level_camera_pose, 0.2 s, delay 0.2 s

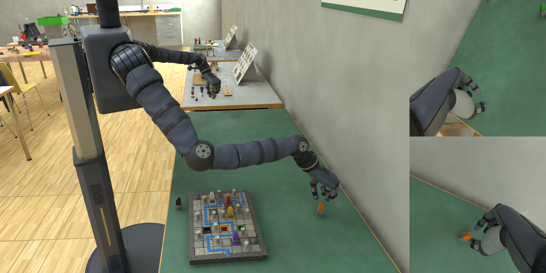R 374 653 800, 0 100 0, 97 1 -25, 9, tips 15 30 125, 16 64 126, 6 44 75, -10 40 66, -21 39 60. L 24 590 1666, 0 100 0, -70 0 71, 8, tips 15 -30 124, 15 -64 126, 6 -43 74, -10 -40 66, -21 -39 60. Base. Camera 732, -2 46 89, 100 3 0
R594663450500600500597501475009t500500500i500500500m500500500r500500500l500500500 L506648667500600500430500571008t500500500i500500500m500500500r500500500l500500500 B500500500

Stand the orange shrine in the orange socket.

R594665450500600500596500473009 L506647666500600500430500571008
